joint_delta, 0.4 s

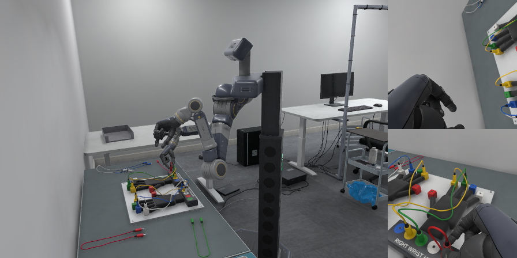R joints 10 41 -63 71 72 -56 -2, 435 138 835, -44 38 -82, 64 77 1, 0, tips 16 36 124, 16 58 125, 7 45 63, -10 43 56, -22 42 51. L joints 84 39 -27 136 45 -111 -47, 320 448 1075, 20 61 -76, -95 31 0, 11, tips 15 -28 125, 15 -65 125, 6 -44 74, -10 -41 66, -21 -39 60. Torso joints 580. Base. Camera -264 1507 1451, 36 -90 -25, -93 -36 -4

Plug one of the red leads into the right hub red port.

R501499499503496497503499t501519493i503481492m500500500r500500500l500500500 L500501500500500500501501t500501500i500500500m500500500r500500500l500500500 B500500500
